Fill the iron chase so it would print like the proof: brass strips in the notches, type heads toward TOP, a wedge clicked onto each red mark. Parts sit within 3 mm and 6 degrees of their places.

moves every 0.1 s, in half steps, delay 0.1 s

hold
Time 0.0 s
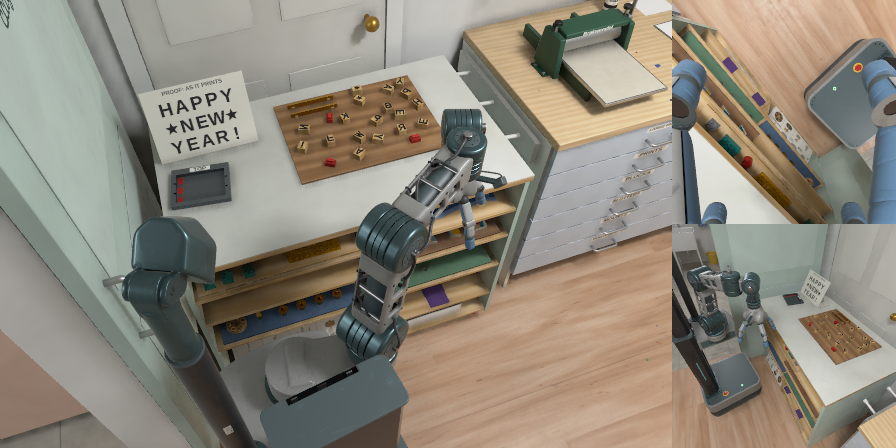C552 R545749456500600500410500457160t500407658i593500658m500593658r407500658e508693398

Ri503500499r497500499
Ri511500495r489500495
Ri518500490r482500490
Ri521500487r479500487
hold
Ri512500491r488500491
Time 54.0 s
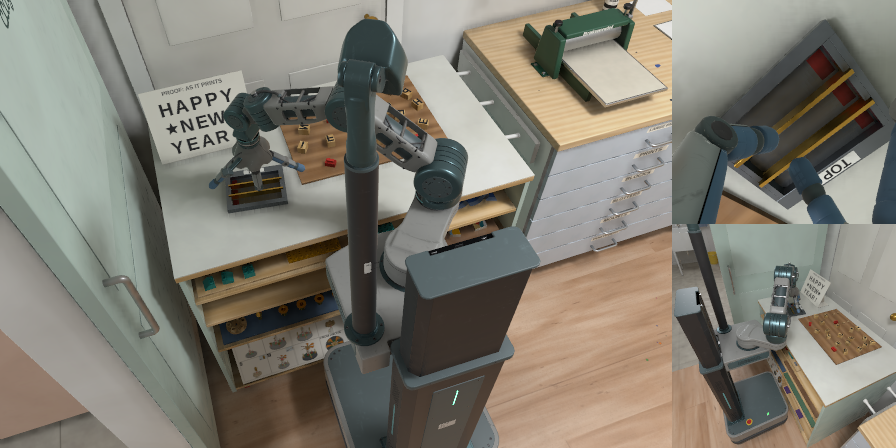C552 R430784523498600507473493596020t500481658i624500638m500520657r376500638e497697496

R601482576491452495500
R604492577493450496500
R602498577495450497500
R603500575496450498500
R605500576499450497500
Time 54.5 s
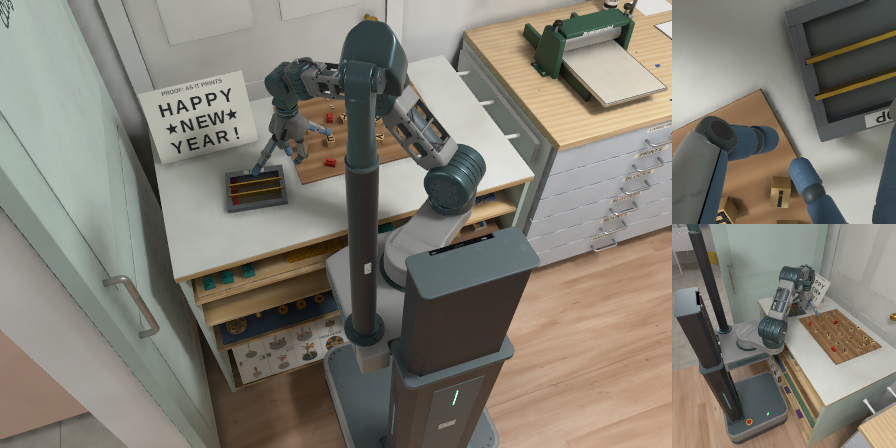C552 R456781543499600500434499575020t500481658i624500638m500520657r376500638e514694503

R605500576501450498500
R603500575501450498500e549508523
R602500577500450500500
R602500577500448500500
R602500577501448498500
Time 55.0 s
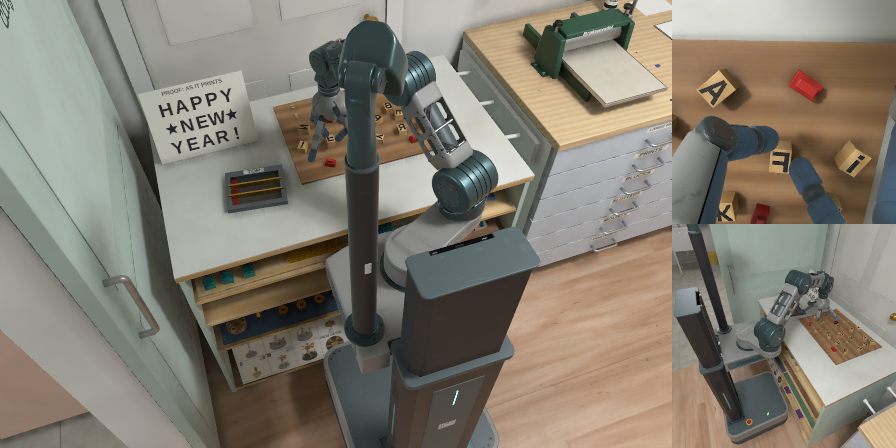C552 R484781563499600500407499537020t500481658i624500638m500520657r376500638e528695509

R603500575501450498500
R603500575501450498500
R603500575501448498500e538524535
R602500577500448500500e540530540
R602500577502450501500e541534543
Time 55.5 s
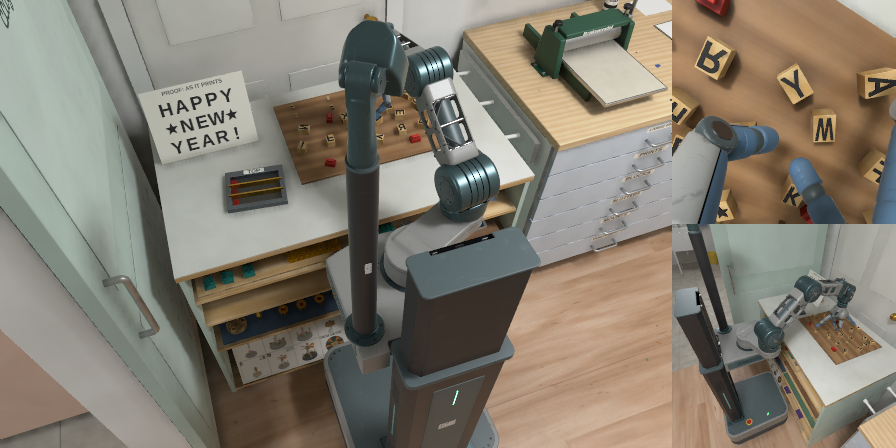C552 R511781583500600499400500490020t500481658i624500638m500520657r376500638e539700519

R601502576503450499500
R602504574501450498500
R592508567501454498500
R577516557503462499500
R557518542503472499500
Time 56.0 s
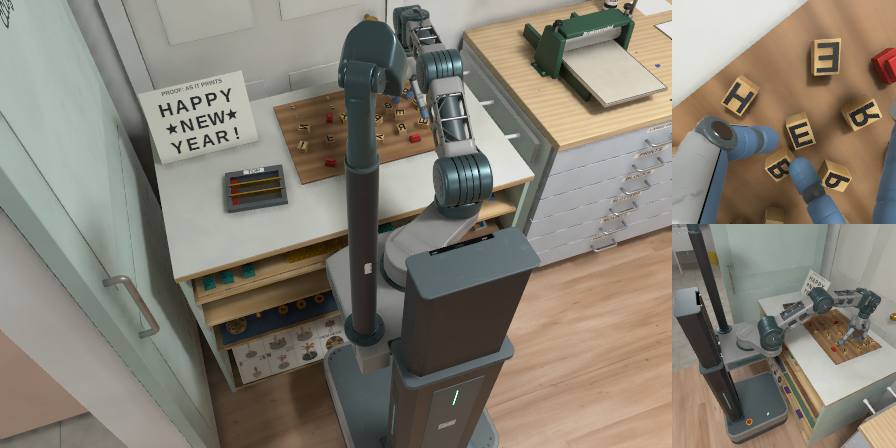C552 R538782602500600499414499449020t500481658i624500638m500520657r376500638e547710532

R535518529501482498500
R516514517501490498500
hold
R502498501
R500498500502500501500
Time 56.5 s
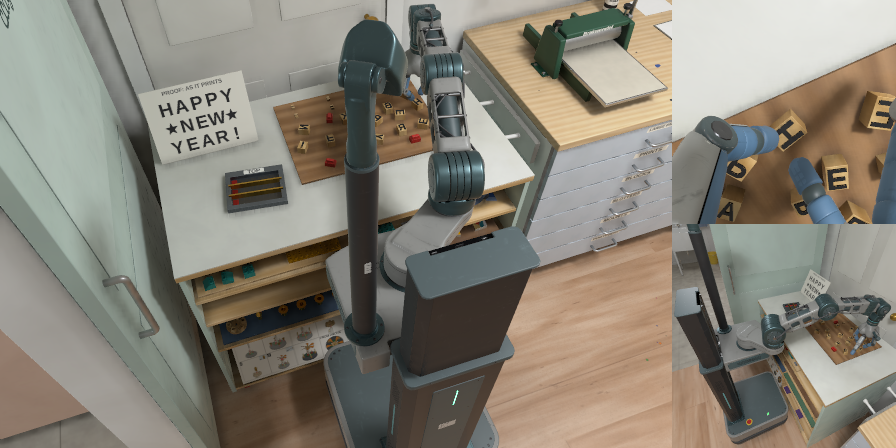C552 R545785607500600500421500439020t500481658i624500638m500520657r376500638e548714536

hold
R500500500500500500500
hold
hold
R504512496500504500500t500495500m500505500
